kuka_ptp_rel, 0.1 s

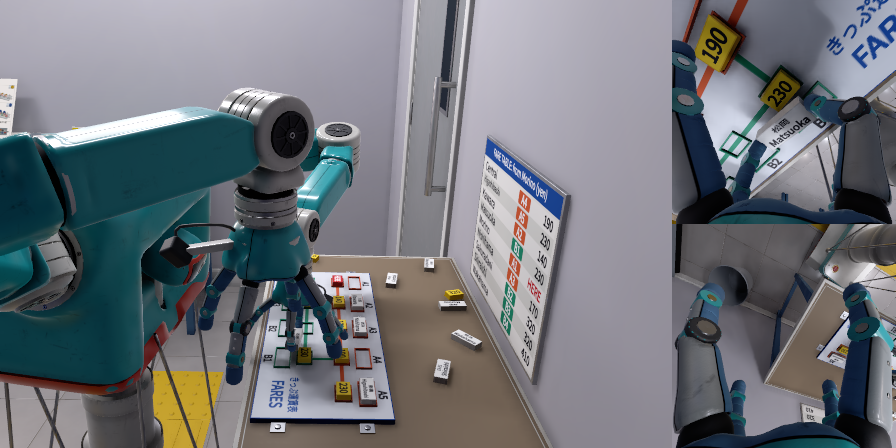R joints 123 92 -94 119 -59 95 153, 368 -331 1118, 0 0 -100, 22 98 0, 126, tips 0 -73 123, 72 0 123, 0 72 123, -72 0 123. L joints 92 37 -88 123 -95 75 15, 330 71 870, 1 0 -100, 0 -100 0, 55, tips 0 33 123, 90 0 113, 0 -35 123, -89 0 113. Torso joints 406. Base. Camera 480 -838 1435, -8 93 -35, 99 10 3

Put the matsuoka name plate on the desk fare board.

L: PTP_REL {A1 0.03, A2 -1.05, A3 0.02, A4 -0.08, A5 -0.05, A6 0.22, A7 1.99}
L: GRIP(40.2)
